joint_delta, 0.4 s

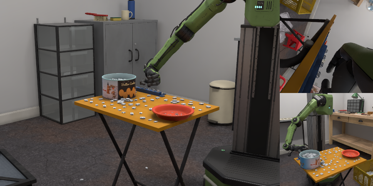R joints -30 47 37 88 -45, 233 -536 43, 97 -22 -12, 22 97 4, 8, tips 17 30 107, 18 63 108, 6 43 73, -10 40 66. Torso joints 589. Base. Camera 1870 223 444, -87 -42 -24, -43 90 1

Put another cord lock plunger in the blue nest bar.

R500499501498499499t500499500i500500500m500500500r500500500 T543 B500500500
